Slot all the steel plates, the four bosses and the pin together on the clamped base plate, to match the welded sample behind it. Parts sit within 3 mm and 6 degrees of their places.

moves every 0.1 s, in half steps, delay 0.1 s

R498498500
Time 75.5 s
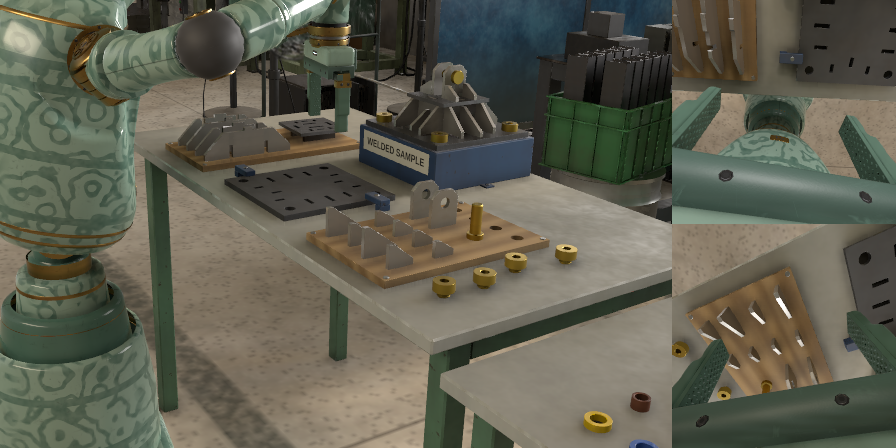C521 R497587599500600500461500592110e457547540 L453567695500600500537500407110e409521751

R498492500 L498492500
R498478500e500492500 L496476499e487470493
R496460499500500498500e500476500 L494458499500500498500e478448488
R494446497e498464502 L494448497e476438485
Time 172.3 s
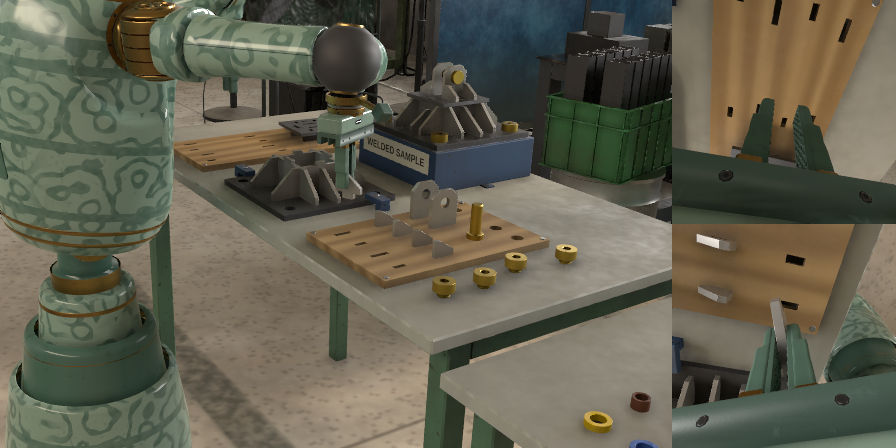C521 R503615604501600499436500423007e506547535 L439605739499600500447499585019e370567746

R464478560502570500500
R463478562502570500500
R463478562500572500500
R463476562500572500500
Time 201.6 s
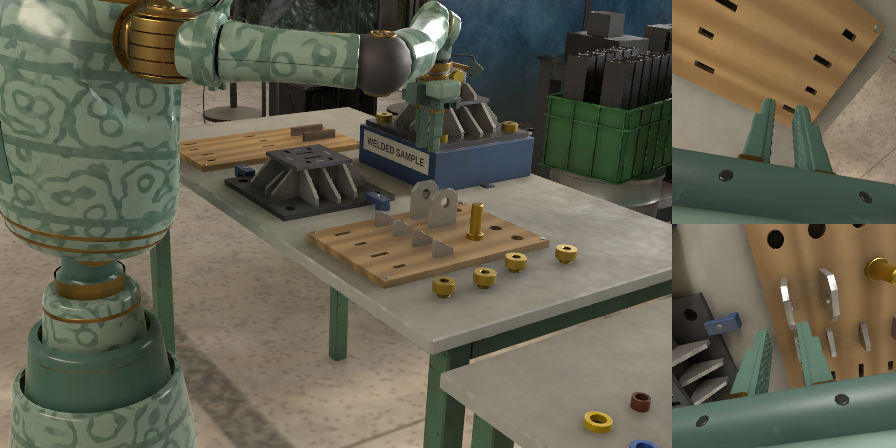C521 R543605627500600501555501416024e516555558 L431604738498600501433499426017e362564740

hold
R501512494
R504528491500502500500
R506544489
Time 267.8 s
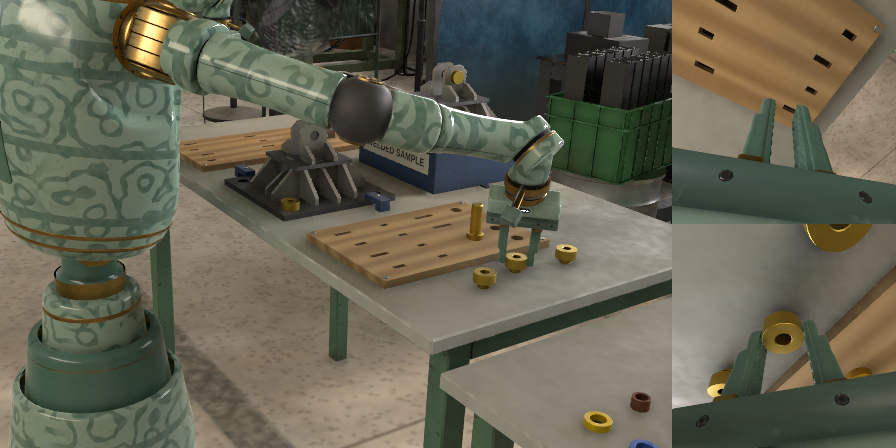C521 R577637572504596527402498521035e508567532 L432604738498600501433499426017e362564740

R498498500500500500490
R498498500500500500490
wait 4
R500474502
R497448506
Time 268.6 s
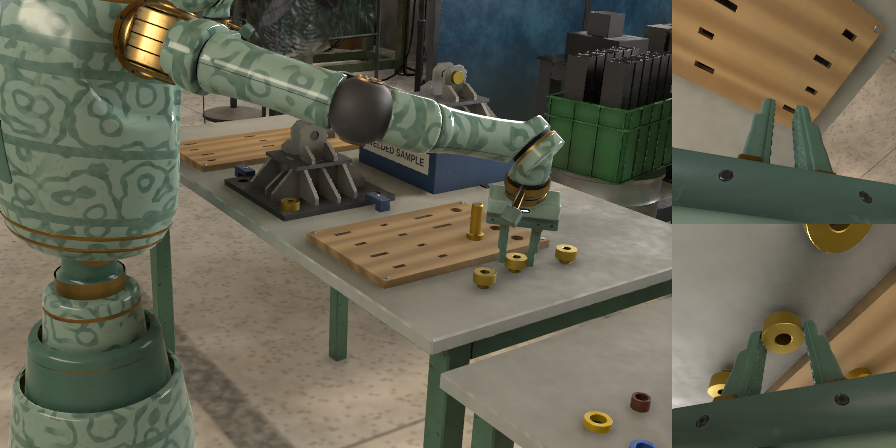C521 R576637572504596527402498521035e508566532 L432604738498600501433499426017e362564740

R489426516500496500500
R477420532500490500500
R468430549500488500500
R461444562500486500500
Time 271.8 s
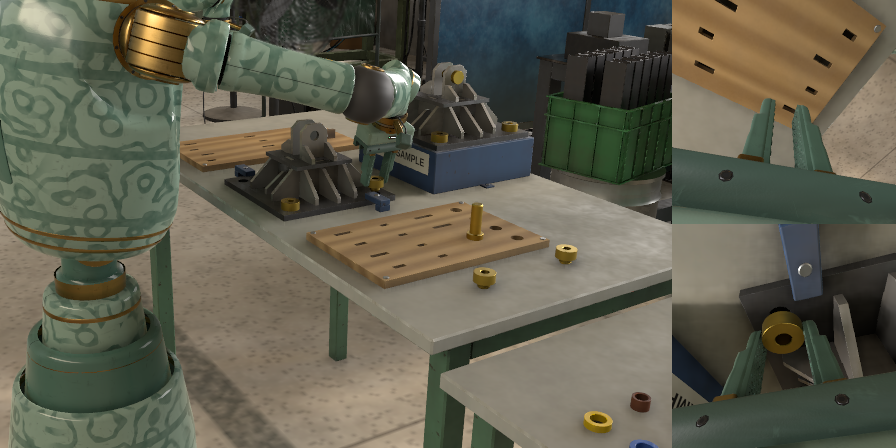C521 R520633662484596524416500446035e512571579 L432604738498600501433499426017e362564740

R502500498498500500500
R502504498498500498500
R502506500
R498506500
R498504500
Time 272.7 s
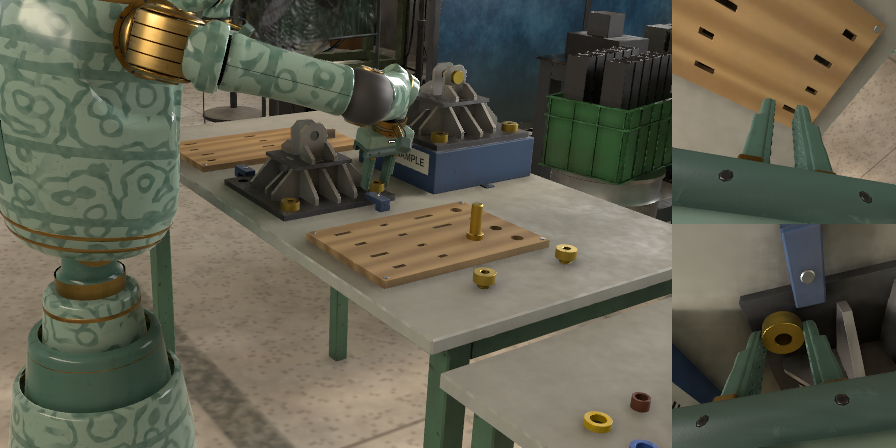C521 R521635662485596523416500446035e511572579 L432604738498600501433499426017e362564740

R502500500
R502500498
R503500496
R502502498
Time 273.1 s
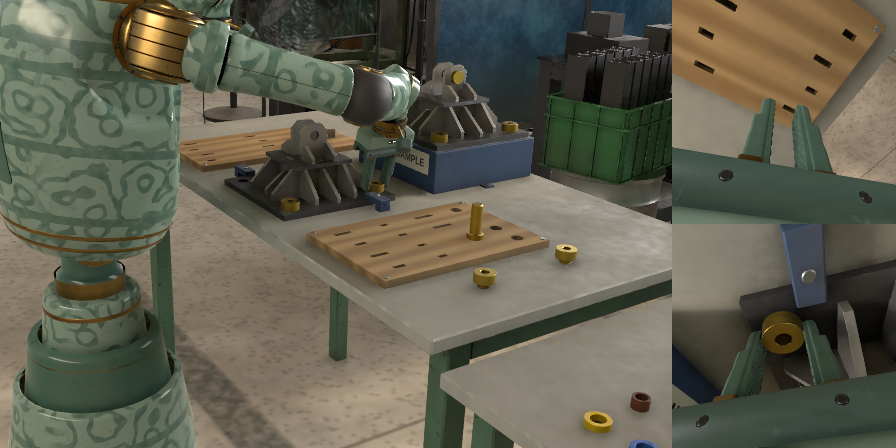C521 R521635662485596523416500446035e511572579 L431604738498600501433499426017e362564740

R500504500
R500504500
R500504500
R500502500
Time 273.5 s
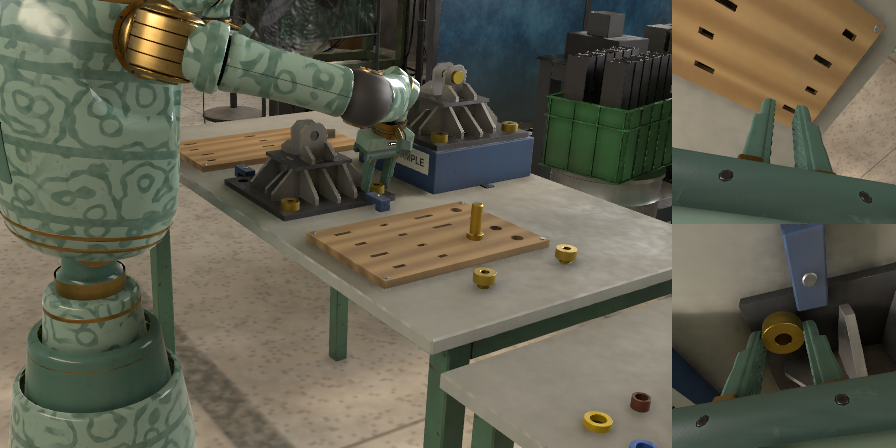C521 R521636662485596523416500446035e511572579 L432604738498600501433499426017e362564740

hold
hold
R500500500500500500513
hold
hold
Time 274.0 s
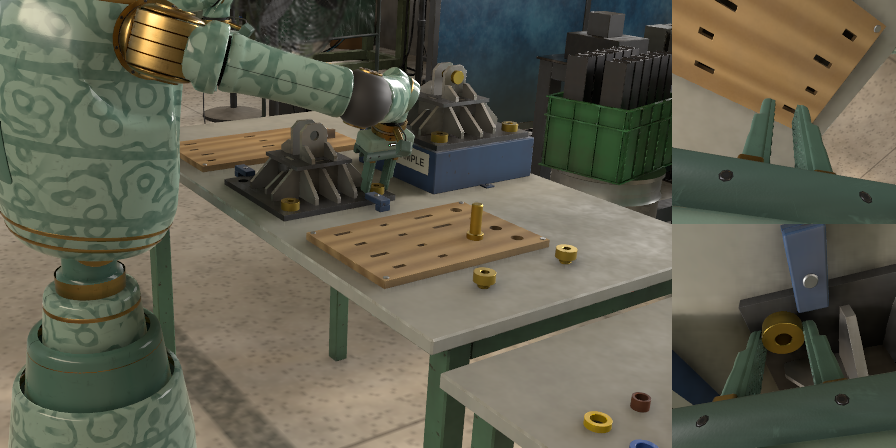C521 R521637662485596523416500446048e511573580 L432604738498600501433499426017e362564740

hold
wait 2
R500478498
R501460496
R505458485
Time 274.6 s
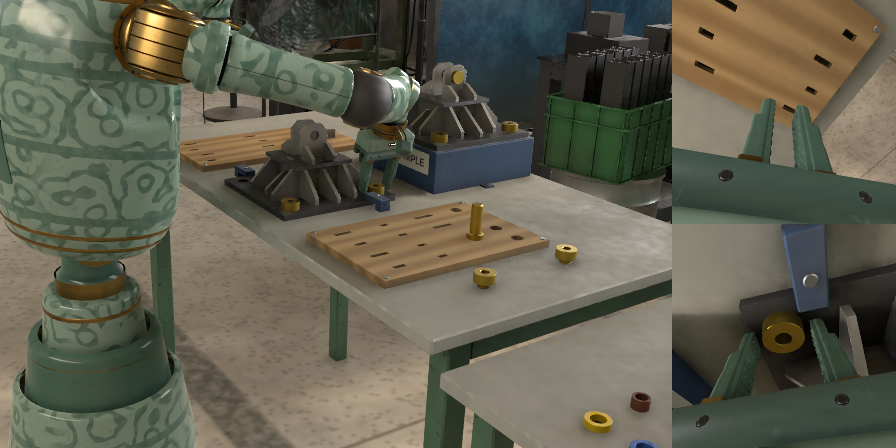C521 R521634662485596523416500446048e512571579 L432604738498600501433499426017e362564740

R510468467498500500500
R522482437496500499500
R532492410496500497503
R537496391494500497500
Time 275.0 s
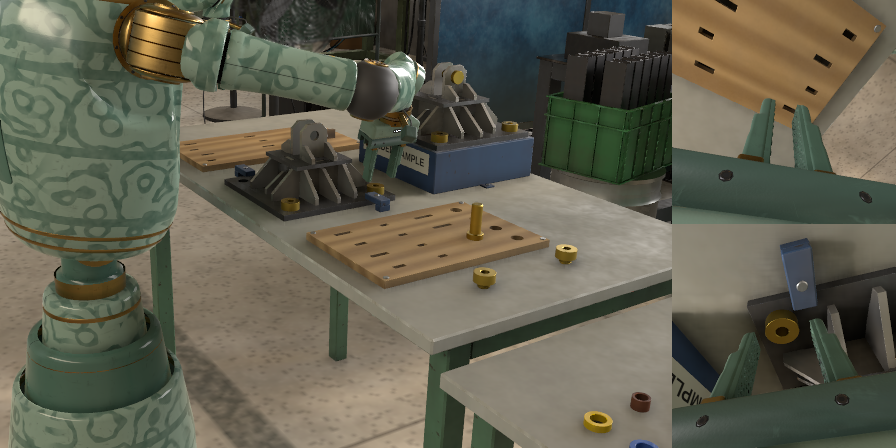C521 R524629652486597521416500446050e514568568 L432604738498600501433499426017e362564740

R539496383494500497500e504482407
R541496384493500497500
R541496382493500497500
R541496382491500496500
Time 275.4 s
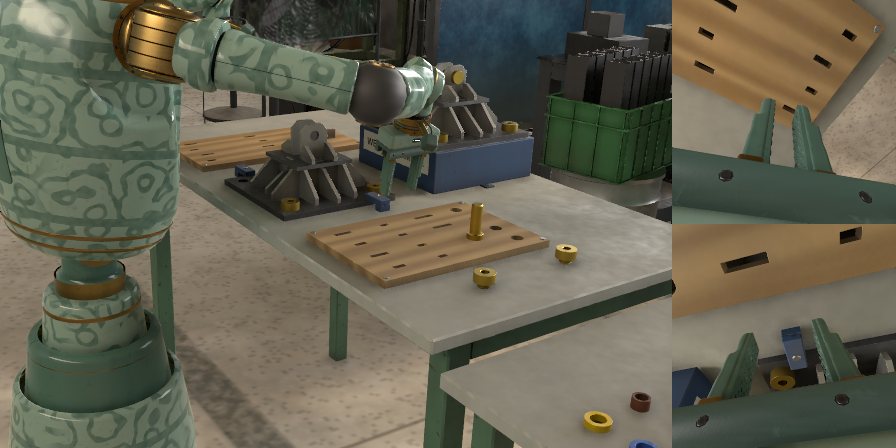C521 R533628628489598517416501446051e514565548 L431604738498600501433499426017e362564740

R542498380491500496503
R541498382491500494500
R541496382491500494500
R541496382491500496500
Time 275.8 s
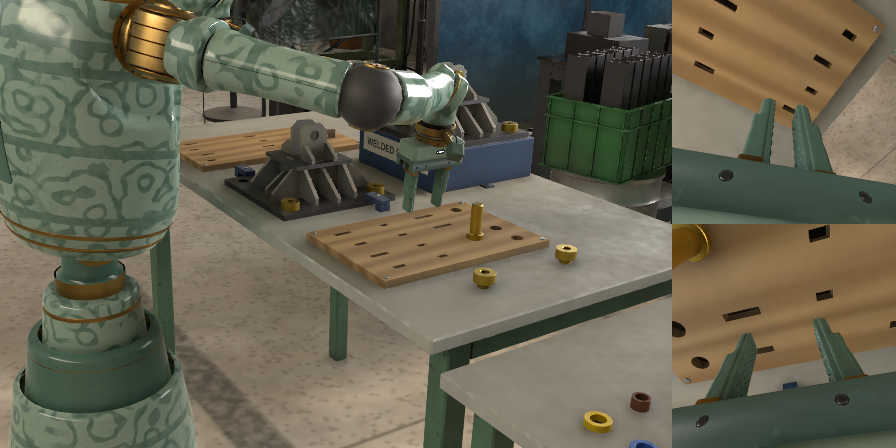C521 R542627603493599512416501446054e509562532 L432604738498600501433499426017e362564740

R541496382491500496500
R541496382493500495500
R541496384493500495500
R541496386493500497500
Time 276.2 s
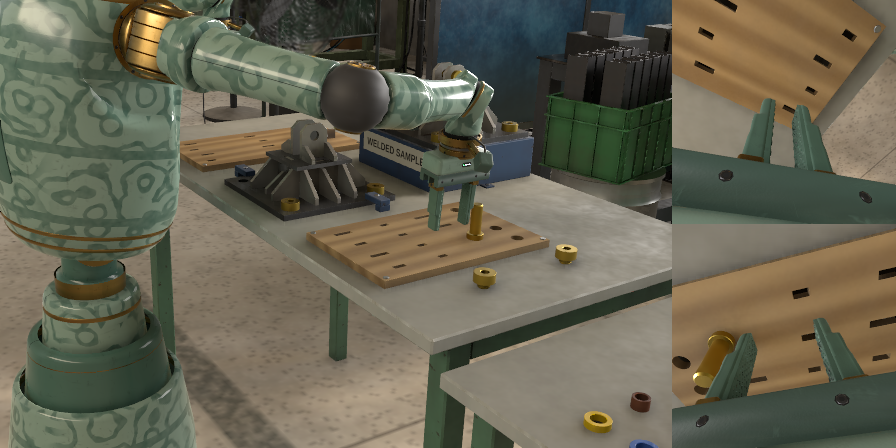C521 R551627578497600506416501446054e504560521 L432604738498600501433499426017e362564740

R539498394494500497500
R531502412496500497500
R521508435496500497500
R511518463
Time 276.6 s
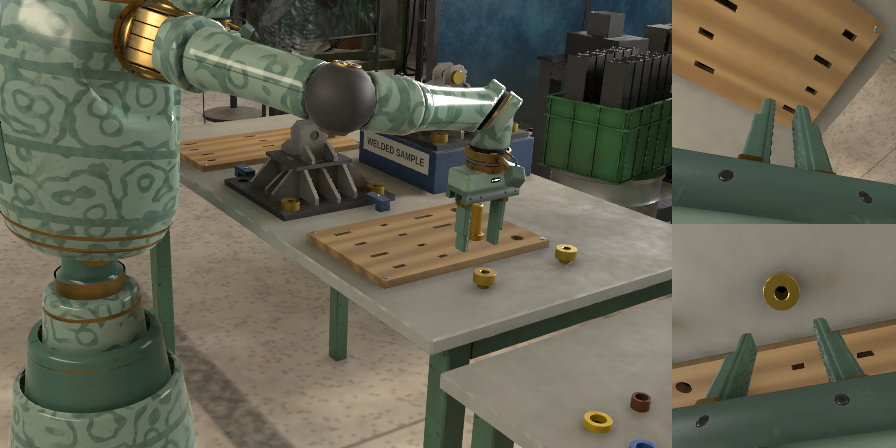C521 R559627558499600503416501446054e500559515 L432604738498600501433499426017e362564740

R505526485
R501520496
hold
hold
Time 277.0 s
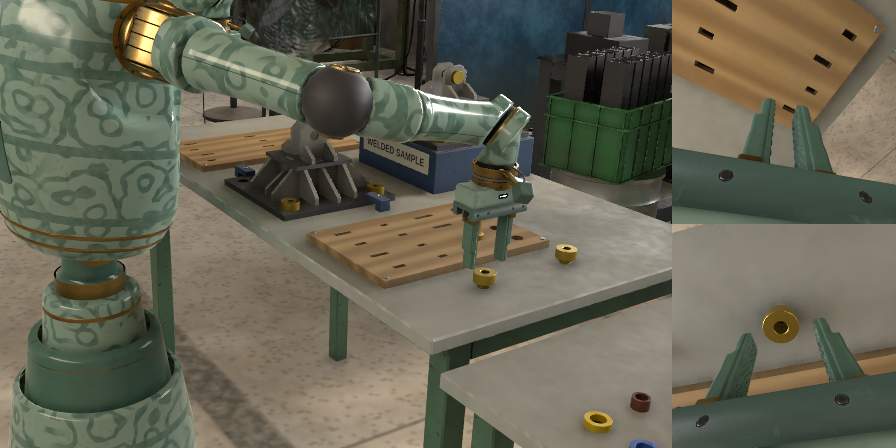C521 R560631554499600502416500446054e500560515 L432604738498600501433499426017e362564740

hold
R500500500
R500502500500502500497
R502514502
R504526503500500500494
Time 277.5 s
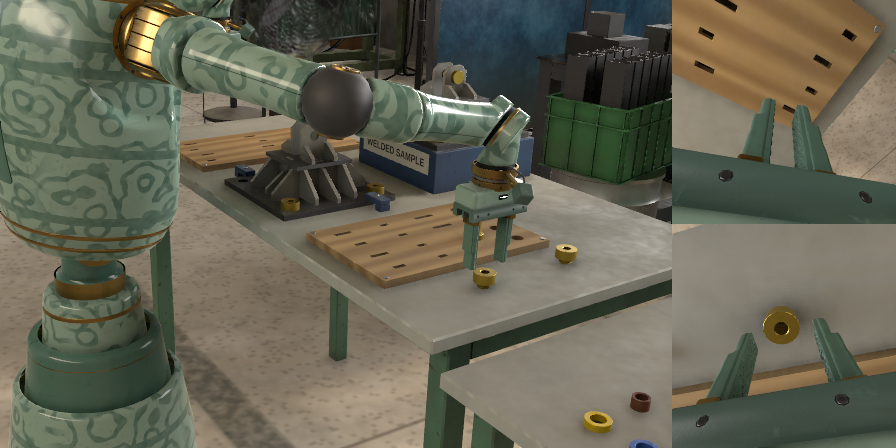C521 R560632554499600502416501447051e500561516 L432604738498600501433499426017e362564740

R504532501e508506512
R502528500
R500516500
R498506500
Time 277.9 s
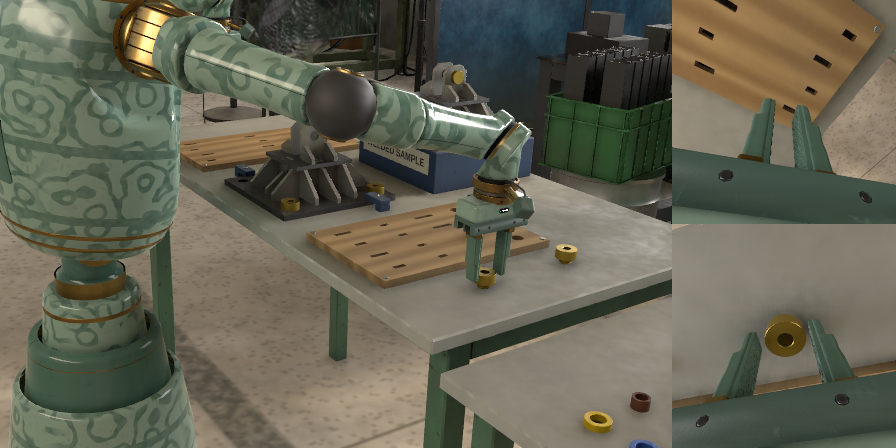C521 R561638555499600502416500446045e501562518 L432604738498600501433499426017e362564740

hold
R498498500498500500460
R500498500498500500460
R500498500500500500460
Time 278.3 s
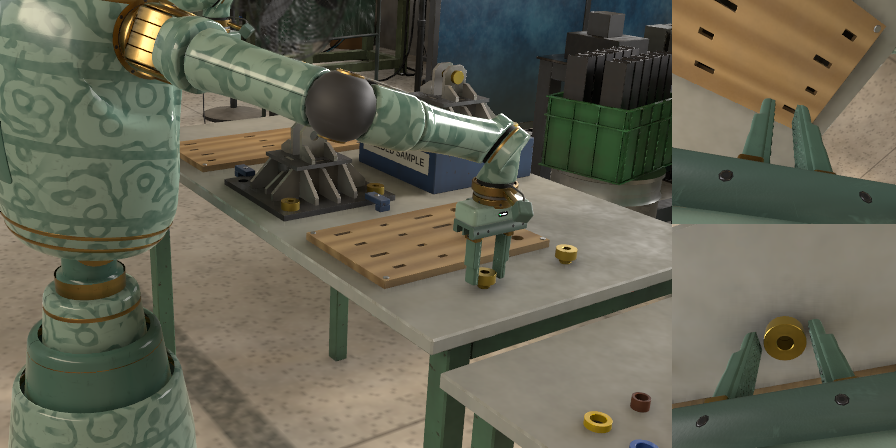C521 R561638555499600501416500446034e502562518 L432604738498600501433499426017e362564740

R500500500500500500490
R498500498500500500490
R498500500500500500490
hold
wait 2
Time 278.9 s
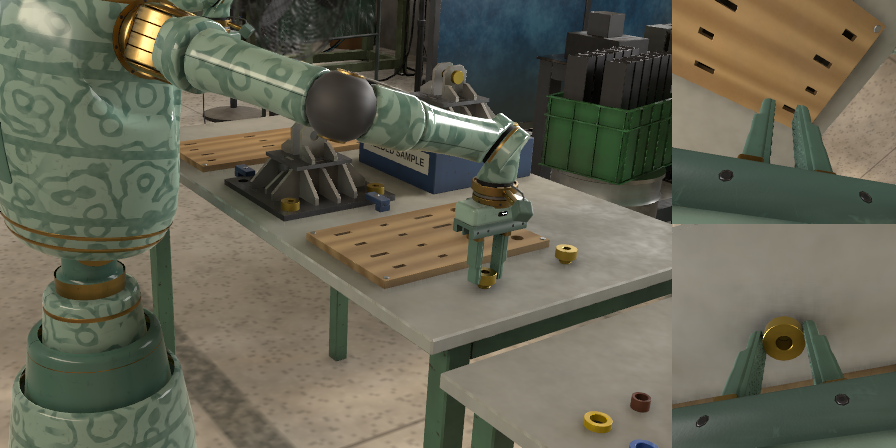C521 R561638555499600501416500446035e502562518 L432604738498600501433499426017e362564740

hold
R497480504
R490460510
R474452528500502500500
R456458548
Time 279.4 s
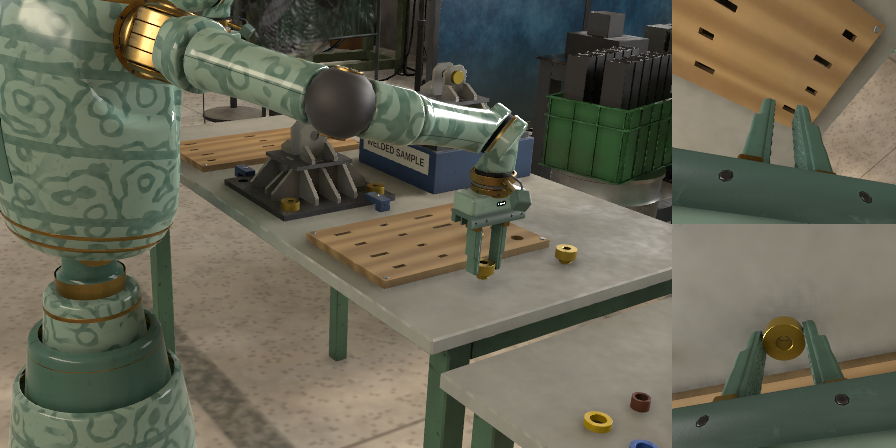C521 R558632558500600501415500447035e501560516 L432604738498600501433499426017e362564740

R440470568500504500500
R429476582
R421480591500504502500
R419480592500506502500
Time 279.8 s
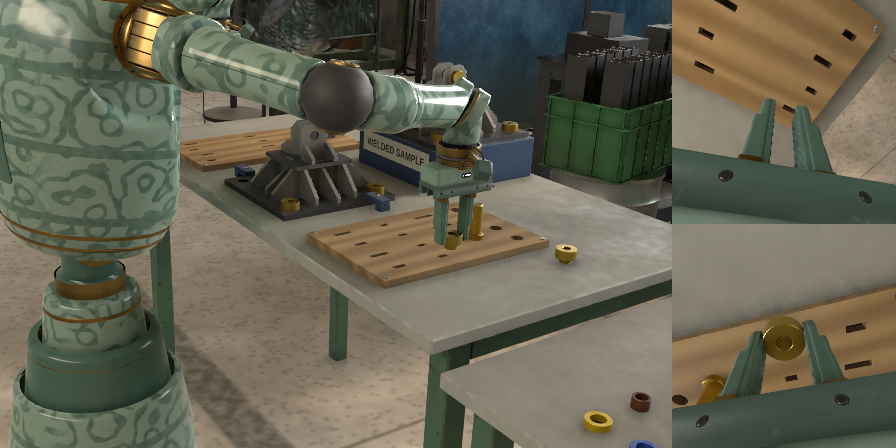C521 R544627574500600501414500449035e501559516 L432604738498600501433499426017e362564740

R419480592500506500500
R419480592502506500500e524496535
R419480592502506500500e528494544
R419480592500506500500
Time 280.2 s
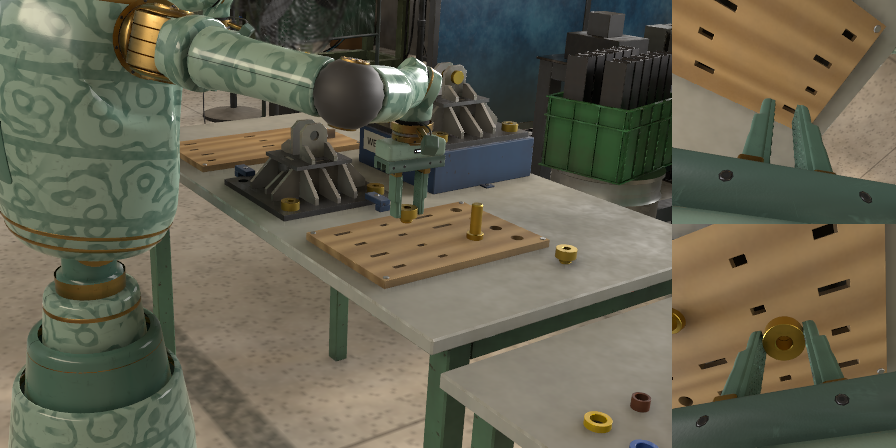C521 R527623592500600501412501453035e505558523 L432604738498600501433499426017e362564740

R419480592500506500500
R419480590500506500500
R421480591500506500500
R421480591500506500500
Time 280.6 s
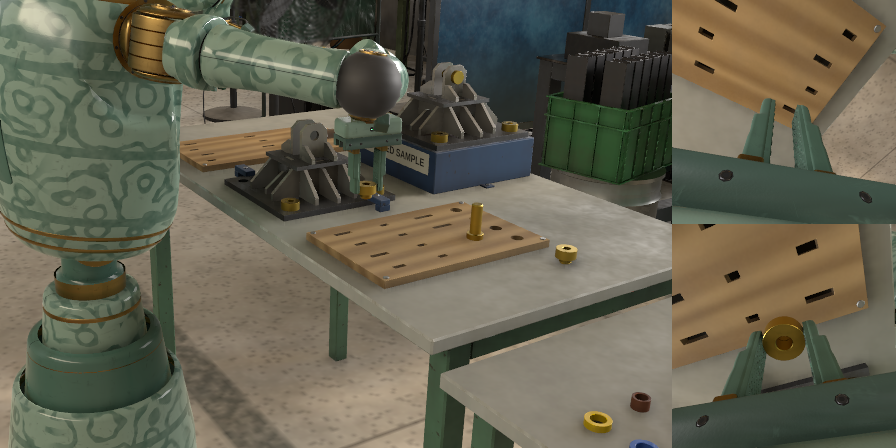C521 R510619612500600501410501457035e512558539 L432604738498600501433499426017e362564740

R421480591502506502500
R419478590502506500500
R419478590502506500500
R419478590500506500500
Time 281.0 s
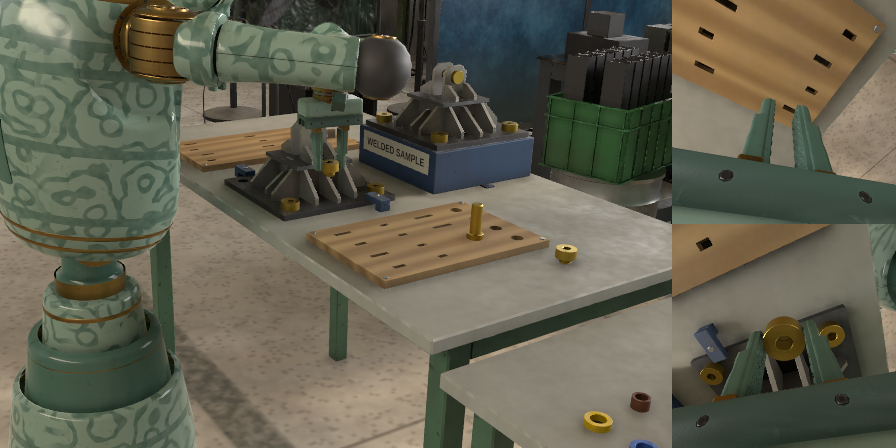C521 R493615631500600501408500461035e516555561 L432604738498600501433499426017e362564740

R421478591500506500500
R421480591502506500500
R421480591502506500500
R422482589502506500500
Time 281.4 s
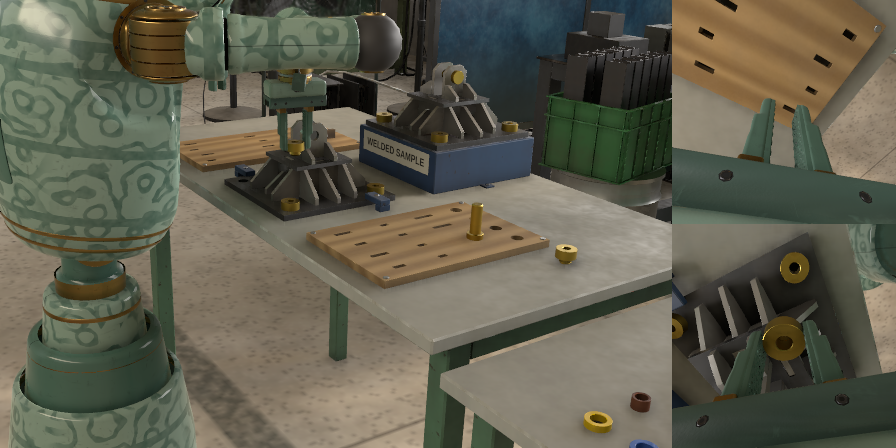C521 R476611649500600500406500465035e512550586 L432604738498600501433499426017e362564740

R422490587502506500500
R427498584
R437512573502504500500e452514578
R445526563
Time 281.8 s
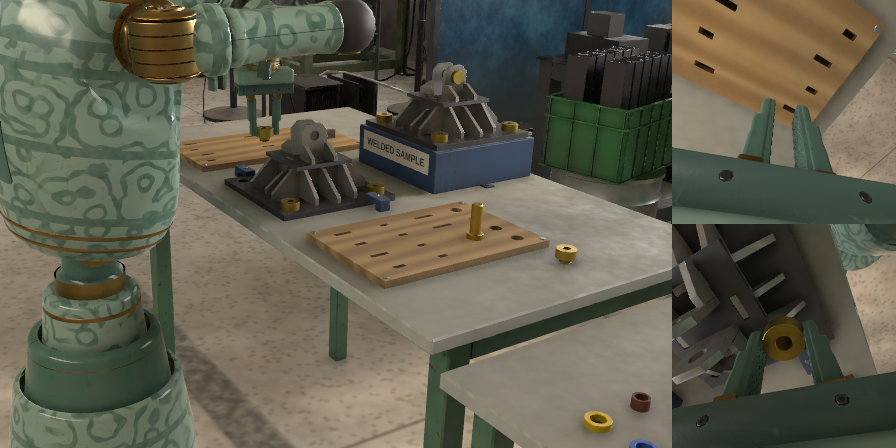C521 R461610667500600500405500468035e502548607 L431604738498600501433499426017e362564740

R456542550502502500500
R466556540502502500500
R479572524
R489582512
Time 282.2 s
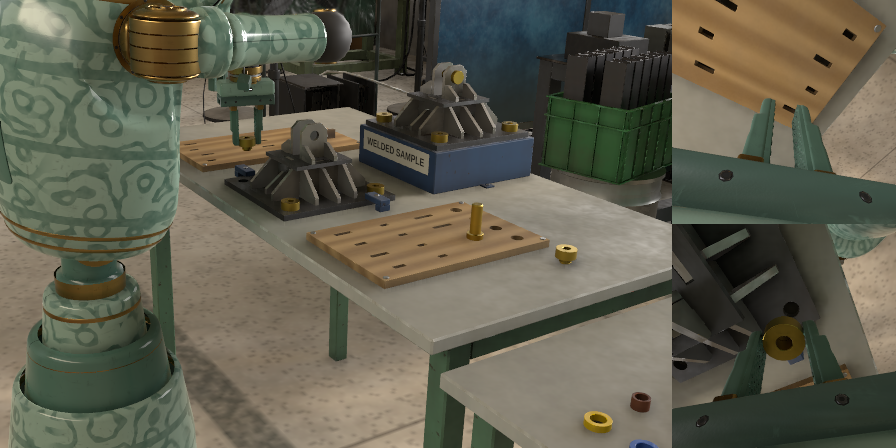C521 R453622675500600500405500470035e494557616 L431604738498600501433499426017e362564740

R499572504
R502554500
R500528498
R500510498
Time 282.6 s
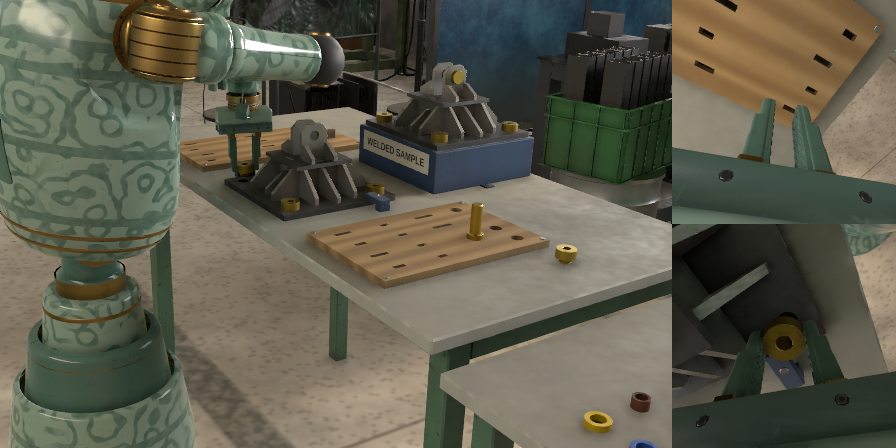C521 R452634676499600501405500470035e492565616 L432604738498600501433499426017e362564740

hold
hold
R498500498
R494504497
R496506497
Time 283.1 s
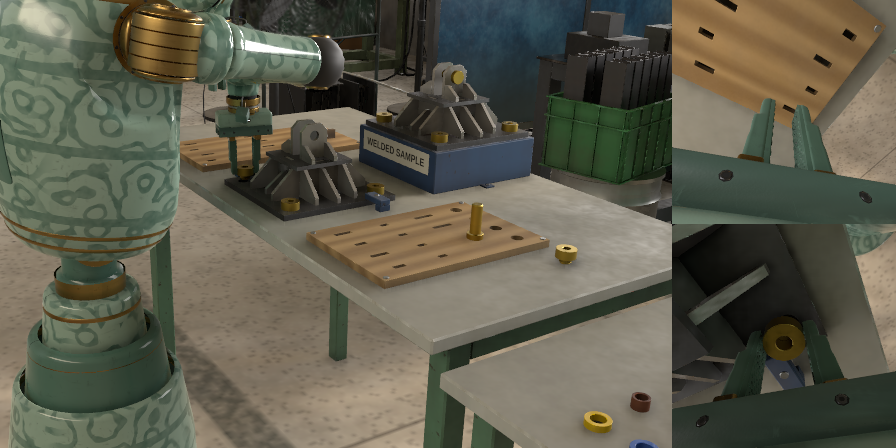C521 R452634676499600501405500470035e492565616 L431604738498600501433499426017e362564740

R498506498
R498506498
R496506497
R498508500
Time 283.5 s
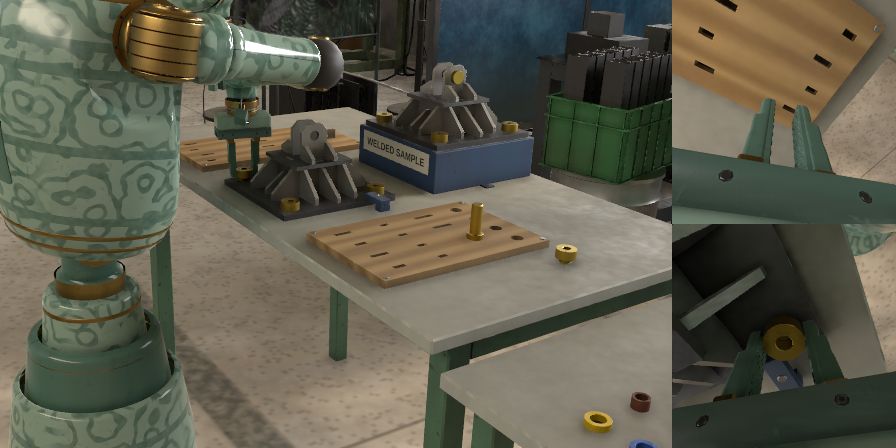C521 R452635676500600501405500470035e492566616 L431604738498600501433499426017e362564740

hold
R500508500
R502510500
R500510498
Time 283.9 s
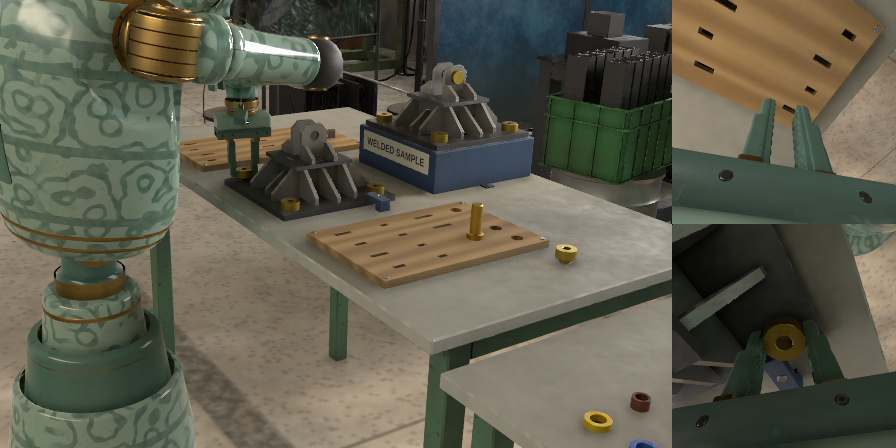C521 R452635676500600501405500470035e492566616 L431604738498600501433499426017e362564740

R501512496
R500514498
hold
R500518500
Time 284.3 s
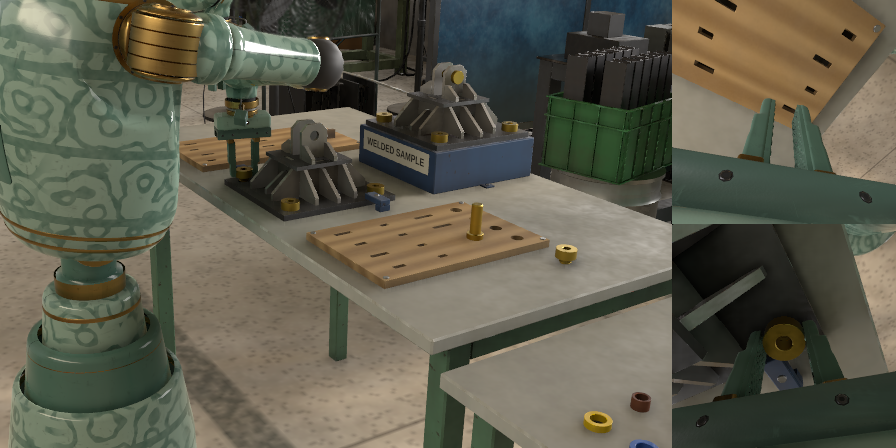C521 R452635676500600502405500469035e492566616 L431604738498600501433499426017e362564740

R500520500
hold
hold
R498502498498500502500
R498492498
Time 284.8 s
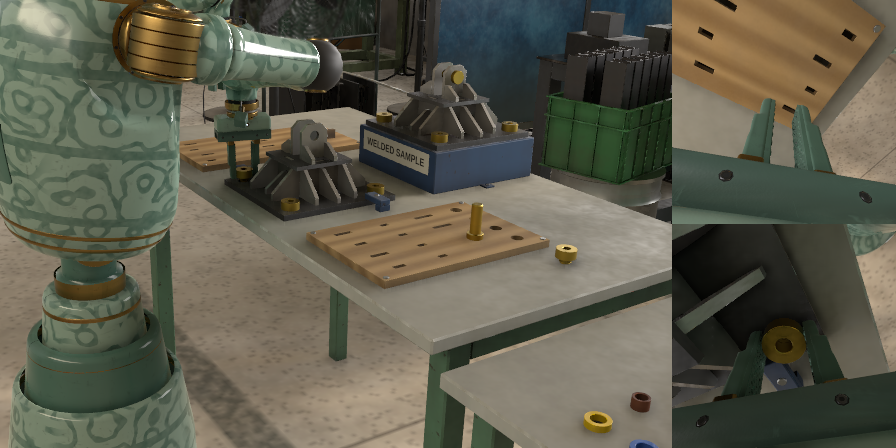C521 R452636676500600501405500470035e492567616 L431604738498600501433499426017e362564740

R498490500
R500492500498502500500
hold
hold
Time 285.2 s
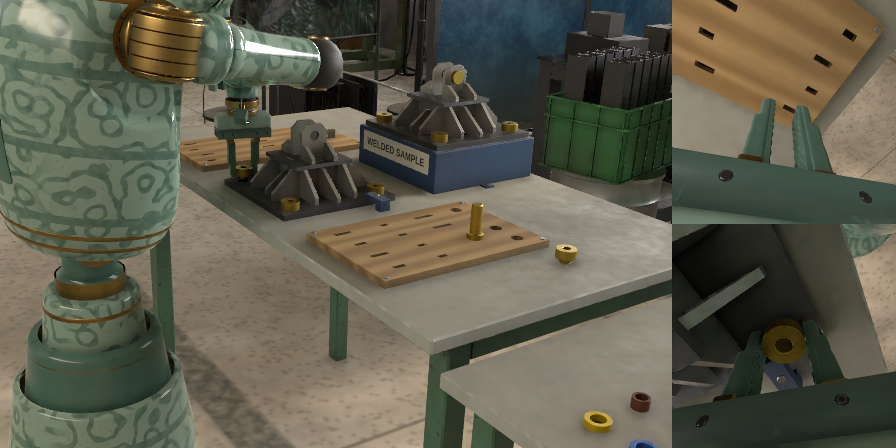C521 R452635676499600499405499470035e492566617 L431604738498600501433499426017e362564740

R498504500
R498508498
R498510498
R498506500
